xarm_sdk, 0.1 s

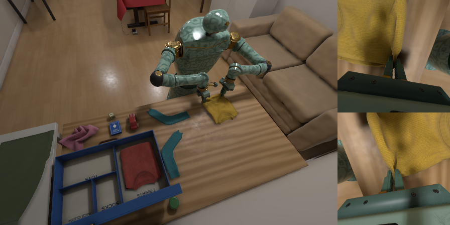R 470 -95 786, 17 21 -96, 98 0 18, 7. L 455 64 786, 17 -20 -96, -98 0 -17, 7. Base. Camera 1035 -587 1677, -51 20 -84, 31 95 4
right.set_servo_cartesian([470.2, -95.3, 785.9, 169.5, -12.0, 92.2])
right.set_gripper_position(56)
left.set_servo_cartesian([455.2, 64.1, 785.6, -169.7, -11.5, -92.2])
left.set_gripper_position(52)
base.move(0.0, 0.0, 0.0)

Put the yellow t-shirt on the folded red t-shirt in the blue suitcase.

right.set_servo_cartesian([474.6, -95.9, 812.6, 169.6, -12.0, 92.1])
right.set_gripper_position(42)
left.set_servo_cartesian([465.8, 64.4, 812.0, -169.8, -11.5, -92.2])
left.set_gripper_position(39)
base.move(-0.1, 0.0, 0.0)
